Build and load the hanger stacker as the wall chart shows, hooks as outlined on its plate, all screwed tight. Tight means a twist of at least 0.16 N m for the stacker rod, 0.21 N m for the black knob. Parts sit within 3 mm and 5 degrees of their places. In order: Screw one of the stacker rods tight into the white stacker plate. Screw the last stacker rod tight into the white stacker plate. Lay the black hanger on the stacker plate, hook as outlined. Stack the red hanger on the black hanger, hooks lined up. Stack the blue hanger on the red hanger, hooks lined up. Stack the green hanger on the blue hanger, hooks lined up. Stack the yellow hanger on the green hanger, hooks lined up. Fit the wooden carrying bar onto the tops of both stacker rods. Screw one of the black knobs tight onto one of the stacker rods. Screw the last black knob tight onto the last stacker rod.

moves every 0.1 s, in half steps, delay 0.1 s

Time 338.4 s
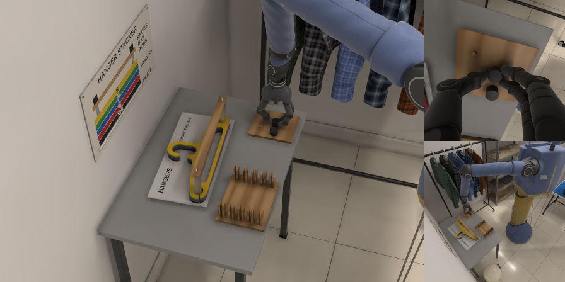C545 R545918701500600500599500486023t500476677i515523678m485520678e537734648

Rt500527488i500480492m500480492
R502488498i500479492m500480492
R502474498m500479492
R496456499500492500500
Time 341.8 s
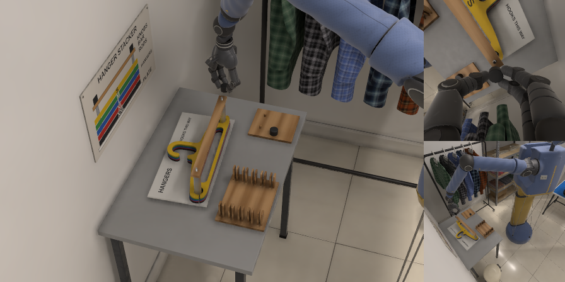C545 R498877706500600500438500579019t500479675i515522677m485519678e525707632

hold
R502498498
R493504491
R487512482
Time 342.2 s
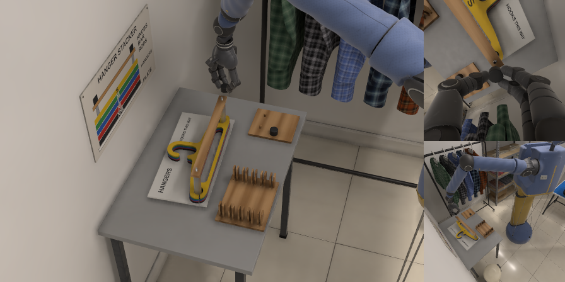C545 R498878706500600500438500579019t500479675i515522677m485519678e525707632

R487518482
R492516487
R497508493
hold
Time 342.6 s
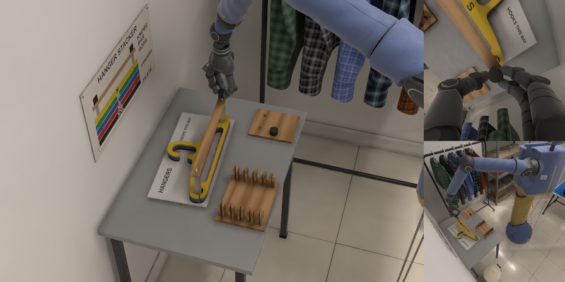C545 R495882703500600500438500579019t500479675i515522677m485519678e525709632

hold
hold
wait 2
R502502498
R502506498
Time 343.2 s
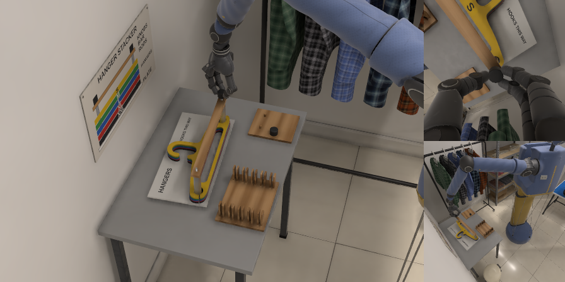C545 R495882703500600500438500579019t500479675i515522677m485519678e524709632

R504508501
R504508501
R502508498
R502506498
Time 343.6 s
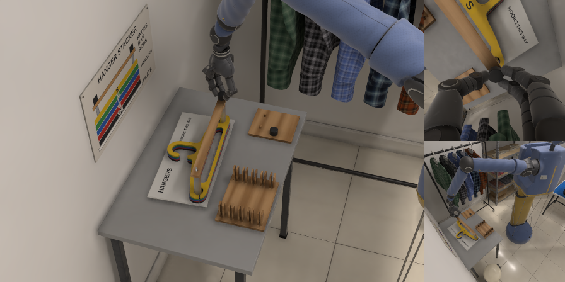C545 R495884703500600500438500579019t500479675i515522677m485519678e525711633

hold
R502496498
hold
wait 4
R502496498498528500500t500522491i500480492m500481492
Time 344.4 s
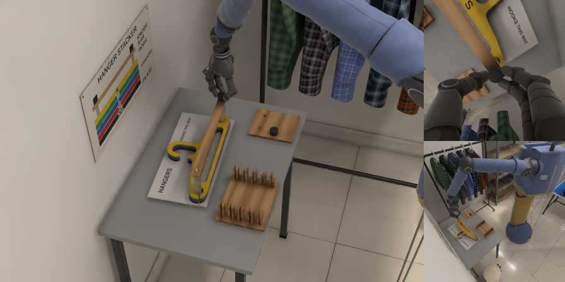C545 R495885703500600500438499579019t500479675i515522677m485519678e525711633

R502496498498558500500t500520492i500482493m500483493
R500498498500582500500t500518493i500484494m500485494
R501498496500598500500t500516494i500485495m500487495
R501498496500608500500i500486495m500488495
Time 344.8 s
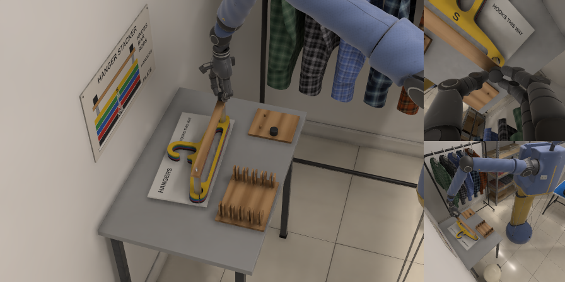C545 R495885702500600500471500596020t500478676i515522677m485519677e527710635

R500498498500608500500t500515495i500487496m500488496
R498498498500606500500t500514495m500489496
R498498498500608500500i500488496
R500498500500608500500
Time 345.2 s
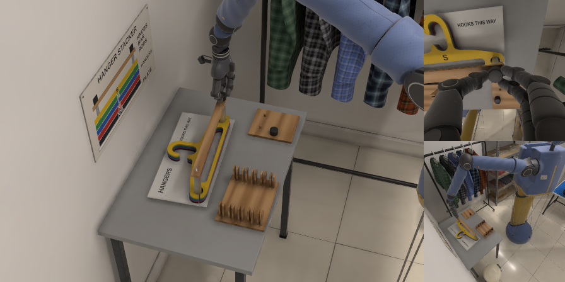C545 R495885702500600500548500588020t500478676i515522677m485519677e532709639

R500498500500608500500
R500498500500608500500e526518528
R500498500502608500500
R500500500502608500500
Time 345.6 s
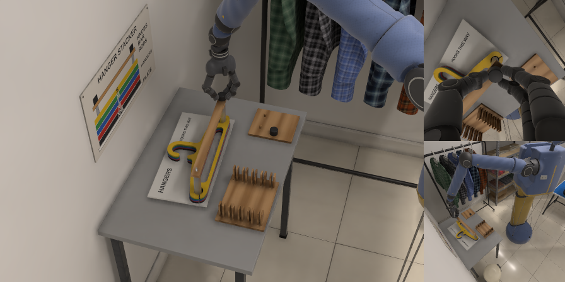C545 R494885702500600500597500526021t500478676i515522677m485519677e537708644

R502500500500606500500
R502498500500608500500t500514495m500490496
R502498500500608500500
R502500500500608500500
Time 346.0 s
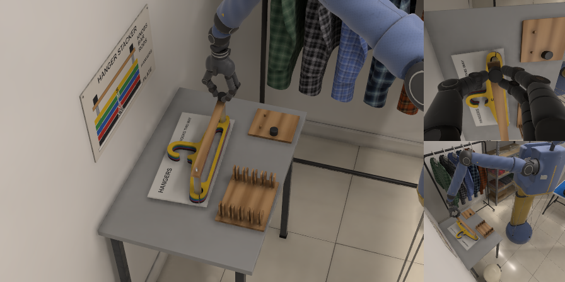C545 R494885703499600500586500448021t500478676i515522677m485519677e542708648

R504498501500608498500e523528524
R504498499500608498500
R504500499502606500500
R504498499502608500500
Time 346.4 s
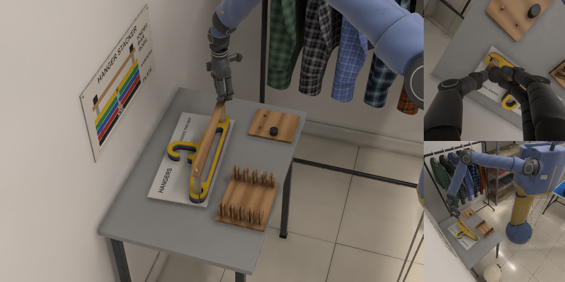C545 R494885704500600500522500403021t500477676i515522677m485519677e549709653

R505498497500608500500
R505500497500608500500
R503498496500606500500
R503498494500608500500e521538521
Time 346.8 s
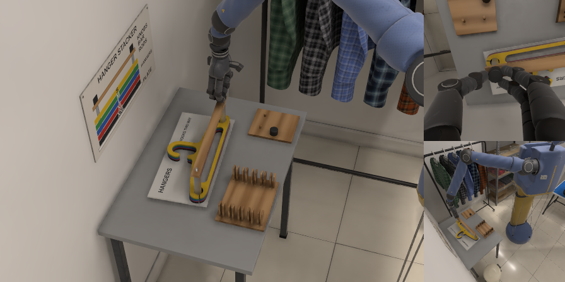C545 R495885704500600500445500416021t500477676i515522677m485519677e555711658

R503500494500610500500
R503498494500612500500
R501498492500612500500
R501498492500614500500
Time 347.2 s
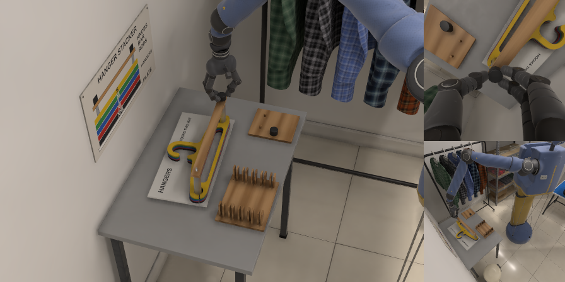C545 R495885704500600500401500483021t500477676i515522677m485519677e562715663

R499498492500614500500
R499498492500614500500
R497498492500614500500
R497498493500608500500
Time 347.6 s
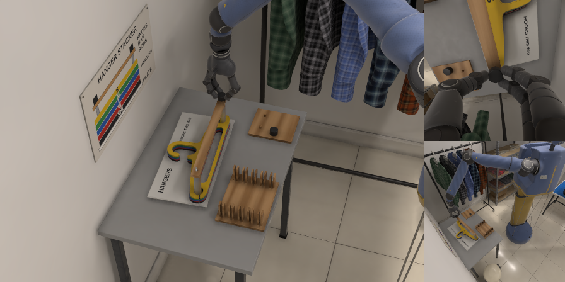C545 R496885703500600500422500562021t500478676i515522677m485519677e570720667

R497498493500570500500
R497498493500526500500
R497498493500504500500
hold
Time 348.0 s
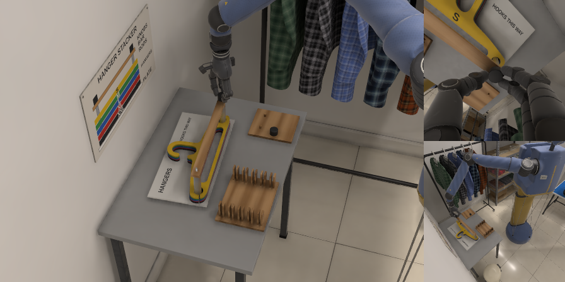C545 R496885703500600499464501593021t500478676i515522677m485519677e575725670

R501496496500500500500
hold
hold
hold
